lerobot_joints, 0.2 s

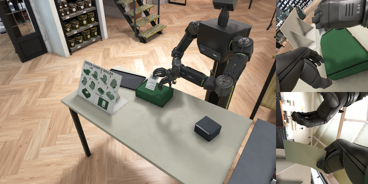R joints 4 32 -49 116 99 63 -124, 487 -163 196, 82 -51 -26, 50 43 75, 0, tips 13 34 103, 18 45 105, 4 43 104, -10 42 102, -23 43 91. L joints 65 25 -82 103 53 -63 28, 477 -31 159, -5 6 -100, -62 78 8, 44, tips 13 -11 105, 18 -68 105, 4 -68 105, -11 -68 102, -23 -70 92. Torso joints 802. Base. Camera 1176 860 1023, -37 -69 -62, -86 50 -5
{"right_j1.pos": 3.6, "right_j2.pos": 32.2, "right_j3.pos": -49.0, "right_j4.pos": 115.9, "right_j5.pos": 98.9, "right_j6.pos": 62.8, "right_j7.pos": -124.5, "right_grip.pos": 0, "right_thumb_x.pos": 12.6, "right_thumb_y.pos": 34.4, "right_thumb_z.pos": 103.0, "right_index_x.pos": 17.5, "right_index_y.pos": 44.9, "right_index_z.pos": 104.7, "right_middle_x.pos": 3.9, "right_middle_y.pos": 42.7, "right_middle_z.pos": 103.7, "right_ring_x.pos": -10.4, "right_ring_y.pos": 41.6, "right_ring_z.pos": 102.1, "right_little_x.pos": -23.3, "right_little_y.pos": 42.9, "right_little_z.pos": 91.3, "left_j1.pos": 65.0, "left_j2.pos": 25.5, "left_j3.pos": -81.7, "left_j4.pos": 103.2, "left_j5.pos": 53.1, "left_j6.pos": -63.0, "left_j7.pos": 27.5, "left_grip.pos": 54, "left_thumb_x.pos": 12.6, "left_thumb_y.pos": -11.4, "left_thumb_z.pos": 104.5, "left_index_x.pos": 17.8, "left_index_y.pos": -67.7, "left_index_z.pos": 105.3, "left_middle_x.pos": 3.6, "left_middle_y.pos": -67.7, "left_middle_z.pos": 105.1, "left_ring_x.pos": -10.5, "left_ring_y.pos": -68.0, "left_ring_z.pos": 102.1, "left_little_x.pos": -22.7, "left_little_y.pos": -70.1, "left_little_z.pos": 91.6, "t1.pos": 802.1, "forward.pos": 0.0, "left.pos": 0.0, "turn_left.pos": 0.0}

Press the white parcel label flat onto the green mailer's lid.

{"right_j1.pos": 3.6, "right_j2.pos": 32.1, "right_j3.pos": -49.0, "right_j4.pos": 115.9, "right_j5.pos": 98.9, "right_j6.pos": 62.8, "right_j7.pos": -124.5, "right_grip.pos": 0, "right_thumb_x.pos": 14.2, "right_thumb_y.pos": 38.5, "right_thumb_z.pos": 101.6, "right_index_x.pos": 16.9, "right_index_y.pos": 40.1, "right_index_z.pos": 102.4, "right_middle_x.pos": 3.7, "right_middle_y.pos": 40.1, "right_middle_z.pos": 102.3, "right_ring_x.pos": -10.4, "right_ring_y.pos": 41.3, "right_ring_z.pos": 102.1, "right_little_x.pos": -23.1, "right_little_y.pos": 43.6, "right_little_z.pos": 91.7, "left_j1.pos": 65.0, "left_j2.pos": 25.5, "left_j3.pos": -81.7, "left_j4.pos": 103.2, "left_j5.pos": 53.2, "left_j6.pos": -63.0, "left_j7.pos": 27.5, "left_grip.pos": 54, "left_thumb_x.pos": 12.7, "left_thumb_y.pos": -11.5, "left_thumb_z.pos": 104.4, "left_index_x.pos": 17.8, "left_index_y.pos": -67.8, "left_index_z.pos": 105.0, "left_middle_x.pos": 3.7, "left_middle_y.pos": -67.8, "left_middle_z.pos": 105.0, "left_ring_x.pos": -10.5, "left_ring_y.pos": -67.9, "left_ring_z.pos": 102.1, "left_little_x.pos": -22.7, "left_little_y.pos": -70.1, "left_little_z.pos": 91.6, "t1.pos": 802.1, "forward.pos": 1.0, "left.pos": 4.2, "turn_left.pos": -1.8}
